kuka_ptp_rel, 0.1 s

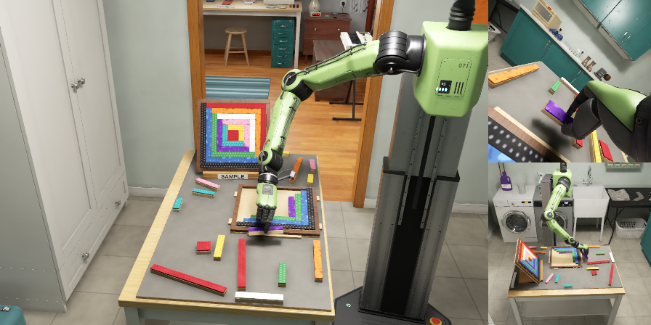R joints -39 59 84 10 46, 336 -486 70, 29 -7 -95, 94 22 27, 8, tips 15 30 124, 16 61 125, 7 45 63, -10 43 55. Torso joints 882. Base. Camera 1512 -249 946, -85 -22 -47, -26 97 0

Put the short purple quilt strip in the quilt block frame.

PTP_REL {A1 -0.15, A2 0.05, A3 -0.13, A4 0.28, A5 0.07}
GRIP(0.0)
SET_base({forward -25.7, left 0.2, turn_left -0.88})
